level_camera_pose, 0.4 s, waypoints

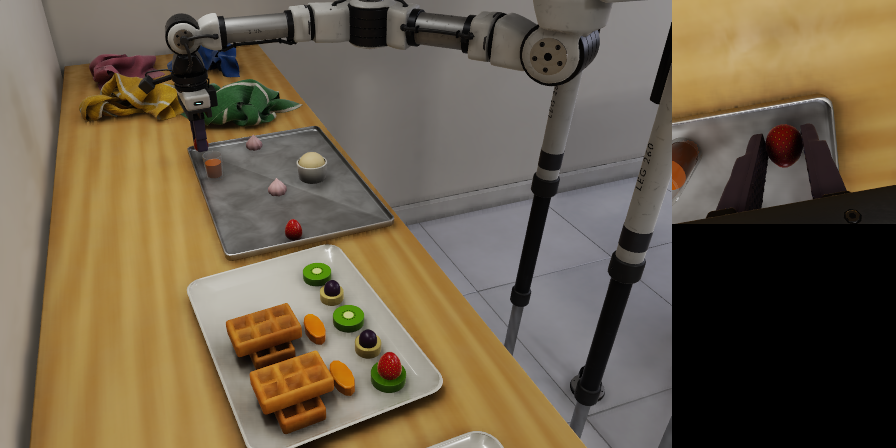R -294 543 1148, 0 100 1, -39 0 92, 29. Base. Camera 583, -1 55 84, 100 2 0
R427636537500600501461500592029 B500500500

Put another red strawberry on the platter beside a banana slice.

R436622521500600501449499586028
